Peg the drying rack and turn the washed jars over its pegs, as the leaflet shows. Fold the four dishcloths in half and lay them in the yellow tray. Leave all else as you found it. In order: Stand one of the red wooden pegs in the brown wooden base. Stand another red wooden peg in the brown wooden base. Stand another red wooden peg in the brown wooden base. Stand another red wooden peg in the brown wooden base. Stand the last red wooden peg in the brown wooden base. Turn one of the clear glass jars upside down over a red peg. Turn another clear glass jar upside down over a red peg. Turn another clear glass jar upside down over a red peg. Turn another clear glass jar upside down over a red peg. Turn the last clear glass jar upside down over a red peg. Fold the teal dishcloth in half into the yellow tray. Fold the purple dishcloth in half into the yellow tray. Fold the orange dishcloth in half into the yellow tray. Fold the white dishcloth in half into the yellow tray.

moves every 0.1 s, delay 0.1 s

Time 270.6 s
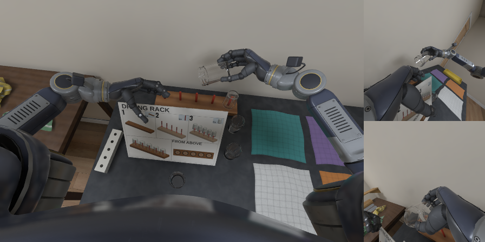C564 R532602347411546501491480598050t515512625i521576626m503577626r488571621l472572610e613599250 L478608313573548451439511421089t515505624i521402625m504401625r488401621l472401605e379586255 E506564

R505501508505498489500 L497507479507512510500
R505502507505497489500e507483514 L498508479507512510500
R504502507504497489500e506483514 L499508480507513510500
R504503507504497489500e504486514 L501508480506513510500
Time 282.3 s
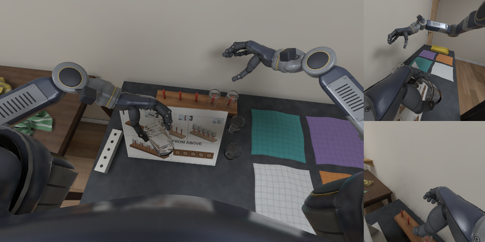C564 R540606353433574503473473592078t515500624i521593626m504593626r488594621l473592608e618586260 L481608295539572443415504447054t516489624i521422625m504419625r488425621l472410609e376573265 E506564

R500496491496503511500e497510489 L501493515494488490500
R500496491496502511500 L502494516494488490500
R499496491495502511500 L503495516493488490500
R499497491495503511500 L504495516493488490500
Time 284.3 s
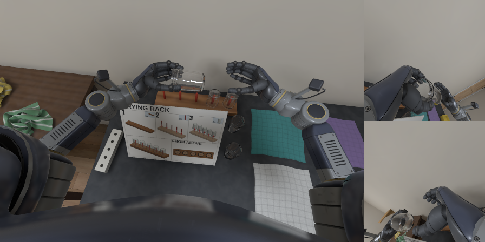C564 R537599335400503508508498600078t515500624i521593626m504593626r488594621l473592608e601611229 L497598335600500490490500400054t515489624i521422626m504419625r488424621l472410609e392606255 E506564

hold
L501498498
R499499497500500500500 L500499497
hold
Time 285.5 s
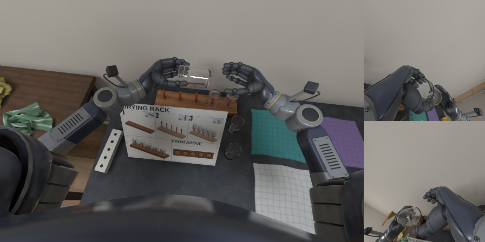C564 R534599334400500509509500600078t515500624i521593626m504593626r488594621l473592608e599612228 L500597337600500491491500400054t516489624i521422626m504419625r487424621l472410609e393606260 E506564

R472498501e504500514
R473499501e503500515
R477499500e502500514
R482499499e502499511
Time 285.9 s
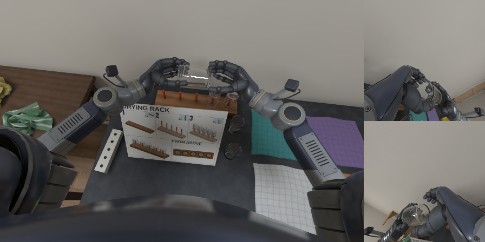C564 R521598335400500509509500600078t515500624i521593626m504593626r488594621l473592608e601612234 L500597337600500491491500400054t516489624i521422626m504419625r487424621l472410609e393606260 E506564

R487499499e502499509
Re501499506
R499500499
R500500499
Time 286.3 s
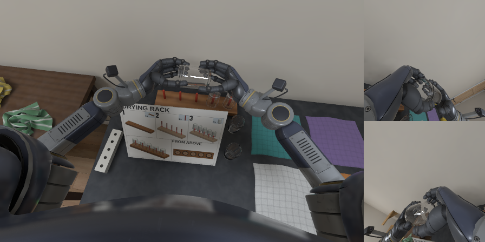C564 R515597335400500509509500600078t515500624i521593626m504593626r488594621l473592608e602612237 L500597337600500491491500400054t516489624i521422626m504419625r487424621l472410609e393606260 E506564

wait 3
R500500499
hold
hold
Rt500504500i500497500m500496500r500495500l500495501
R500500498t500505500i500496500m500495500r500494500l500494501
Rt500505500i500496500r500494500l499496500
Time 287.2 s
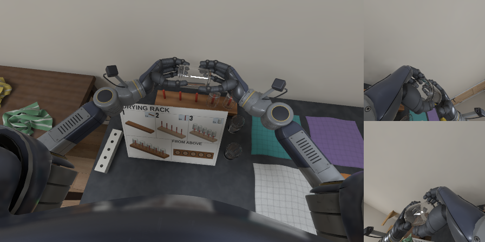C564 R515598335400500509509500600078t515500624i521593626m504593626r488594621l473592608e601612237 L500597337600500491491500400054t516489624i521422626m504419625r487424621l472410609e393606260 E506564

Rt500505500i500496500m500495500r500495500l499500499
Rt500505500i500496500m500495500r500495500l499502499
Rt500505500i500496500m500495500r500495500l499503498
Rt500505500i500496500m500495500r500495500l499504498
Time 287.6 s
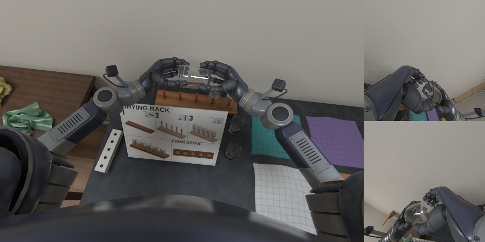C564 R515598335400500509509500600064t515507624i521587626m504586626r488585621l473582611e601612237 L500597337600500491491500400054t516489624i521422626m504419625r487424621l472410609e393606260 E506564

Rt500505500i500495500m500495500r500495500l499504498
Rt500504500i500495500m500494500r500495500l499508498
Rt500504500i500495500m500500499r500495500
Rt500499500i500495500r500495500 Lt500479497r501503500
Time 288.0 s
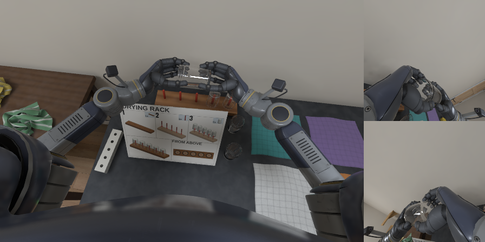C564 R515598335400500509509500600055t515512624i521582626m504581626r488579621l473583611e601612237 L500597337600500491491500400054t516489624i521422626m504419625r487424621l472410609e393606260 E506564

Ri500495500r500495500
Rt500505500i500498500m500497500r500499500
Rt500514499i500495499m500496500
Rt501522497i499492499m500494500r500501500
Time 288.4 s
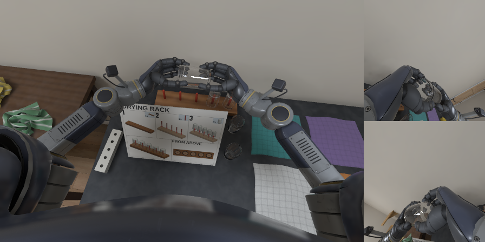C564 R515598335400500509509500600052t515512625i521578626m504581625r488574621l472590609e601612237 L500597337600500491491500400054t516489624i521422626m504419625r488425621l472410609e393606260 E506564

Ri499490498m500494499
Rt501520496i499488498m500492498r500497499
Rm500491498
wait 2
Lt500489499i500506499m500504499r500501500
Lt500501500i500501500m500501500r500501500
Lt500501500i500498500m500498500r500498500l500499499
Lt500502500i500497500m500497500r500497500l500497499
Lt500503500i500496500m500496500r500495500l500495498
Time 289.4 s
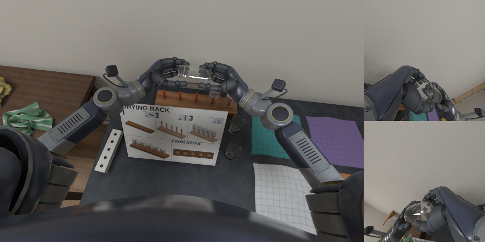C564 R515598335400500509509500600050t516515624i521578625m503580625r488574621l472590609e601612237 L500597337600500491491500400057t516492624i521421626m504418625r488424621l472410609e393606260 E506564

Lt500507500i500490500m500493500r500489500l500492497
Lt500509500i500487500m500490500r500483500l500492496
R500499499 Lr500487500
Lt499503500l499498499
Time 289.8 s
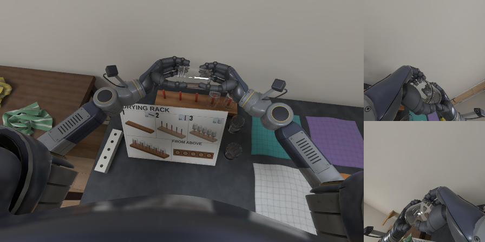C564 R515598335400500509509500600050t516515624i521578625m503580625r488574621l472590609e601612237 L500597337600500491491500400073t516498624i521411626m504410625r488412622l473404606e393606260 E506564

Ll499500500
Ll499501500
hold
hold
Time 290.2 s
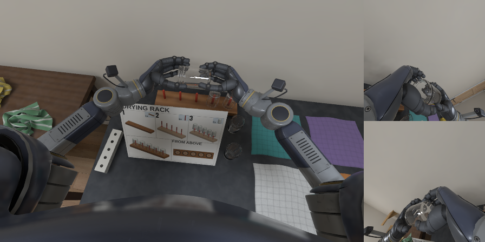C564 R515598335400500509509500600050t516515624i521578625m503580625r488574621l472590609e601612237 L500597337600500491491500400080t515501624i521406626m504406625r488405622l473406607e393606260 E506564

R507499498t500521497r500498500 L495500499t500497500i500501500m500501500r500501500
R514500499 L489500500t500491501i500504500m500502500
R517501503501499499500 L483501500t500497500i500501500
R516501507502499497500 L479501500t500502500i500499500m501500500e498499487
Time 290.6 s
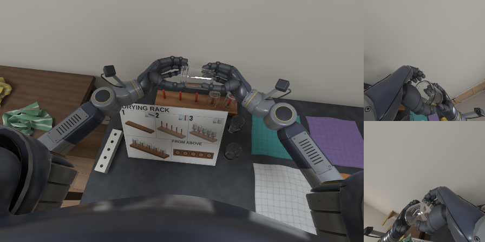C564 R518598335400501509509500600050t515514624i521577625m503580625r487574621l472590609e601612235 L498597337600500491491500400076t515498625i521408626m504407625r488406622l473408608e393606258 E506564

R511501507503498493500 L475501502m500499500e497498487
R505500506504497489500 L473502502m500499500e498498486
R502500507505497488500 L474502502
R502501509505497488500e516483520 L477501501
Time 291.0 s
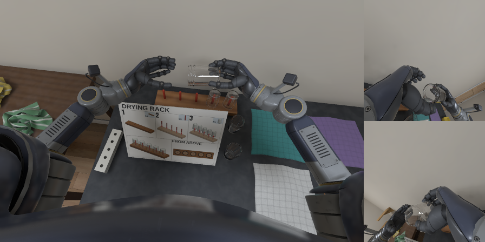C564 R523599338401508506506496600050t515514624i521577625m503580625r487574621l472590609e604610239 L489598338600500491491500400077t515499625i521407626m504407625r488406622l473408608e392605251 E506564

R502501510505497488500 L482501500
R502501511505497488500 L488500500501501500500
R501501511505497488500 L494500499
R501502511505497488500
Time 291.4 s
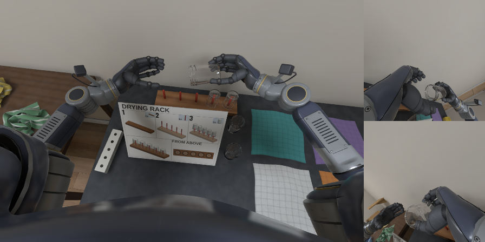C564 R524601343404529502499487599050t515514624i521577625m503580625r487574621l472590609e610603248 L479599339600500491491500400078t515500625i521407626m504407625r488406622l473408608e392605248 E506564

R501501511505497488500
R502501511505498488500
R501501510505497488500
R501502510505497488500
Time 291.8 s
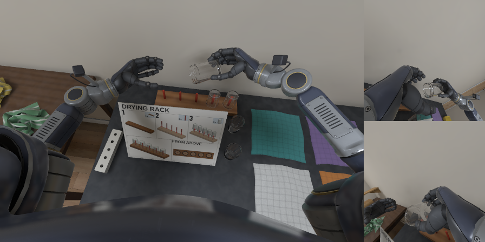C564 R524602348410544501492481598050t515514624i521577625m503580625r487574621l472590609e613596257 L478599339600500491491501400078t515500625i521407626m504407625r488406622l473408608e392605247 E506564

R500502510506497488500e505481519
R500503510506497488500e505480519
R499503509505497488500e503482518
R499503508505497488500e501483517
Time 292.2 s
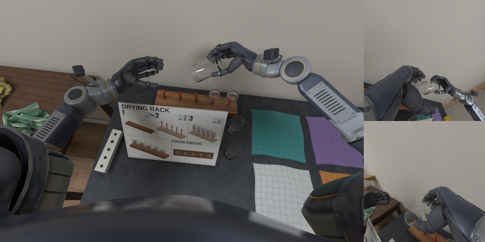C564 R525604353420560501483475595050t515514624i521577625m503580625r487574621l472590609e616588265 L479599339600500491491501400078t515500625i521407626m504407625r488406622l473408608e392605247 E506564

R499504508505497487500e500483517
R499505508505497487500e499484517
R498505508505497488500e498484517
R497505508505497488500
